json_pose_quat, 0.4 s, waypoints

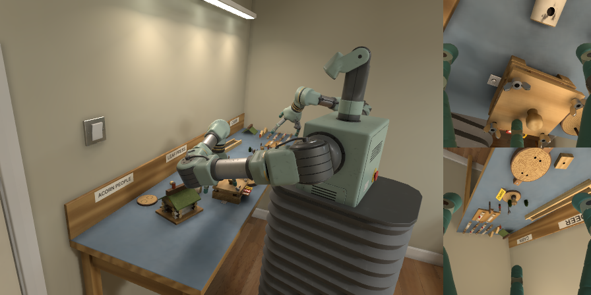R 448 -469 250, 52 -33 -79, 84 38 40, 140, tips 0 -78 147, 67 39 147, -68 39 147. L 502 16 73, 3 -3 -100, 94 -34 4, 142, tips 0 82 147, 71 -41 146, -71 -41 147. Base. Camera -182 876 597, 58 -75 -31, -78 -62 5
{"right": {"position": [0.448, -0.469, 0.250], "rotation": [0.325, 0.556, 0.765, 0.023], "gripper": 0.140, "thumb": [0.000, -0.078, 0.147], "index": [0.067, 0.039, 0.147], "middle": [-0.068, 0.039, 0.147]}, "left": {"position": [0.502, 0.016, 0.073], "rotation": [0.023, 0.820, 0.572, 0.004], "gripper": 0.142, "thumb": [0.000, 0.082, 0.147], "index": [0.071, -0.041, 0.146], "middle": [-0.071, -0.041, 0.147]}, "base": [0.000, 0.000, 0.000]}

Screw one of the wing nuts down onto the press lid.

{"right": {"position": [0.448, -0.469, 0.249], "gripper": 0.141, "middle": [-0.068, 0.038, 0.147]}, "left": {"position": [0.502, 0.017, 0.091]}}
